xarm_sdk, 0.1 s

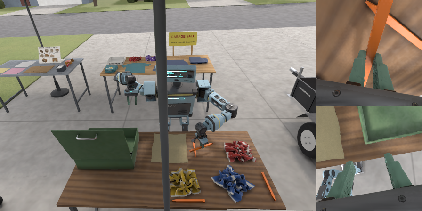R 256 -390 370, 30 0 -95, 1 -100 0, 50. L 487 188 79, -6 14 -99, -93 -37 0, 13. Base. Camera 1625 -99 1265, -83 -4 -56, -2 100 -5
right.set_servo_cartesian([256.1, -389.7, 370.1, -179.9, -17.5, 0.3])
right.set_gripper_position(386)
left.set_servo_cartesian([487.4, 188.1, 79.1, 179.8, 8.8, -68.5])
left.set_gripper_position(101)
base.move(0.0, 0.0, 0.0)

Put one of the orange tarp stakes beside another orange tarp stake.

right.set_servo_cartesian([256.2, -389.6, 370.1, -179.9, -17.5, 0.3])
left.set_servo_cartesian([479.0, 185.5, 76.6, 179.9, 8.7, -59.2])
left.set_gripper_position(64)
base.move(-0.1, 0.0, 0.0)
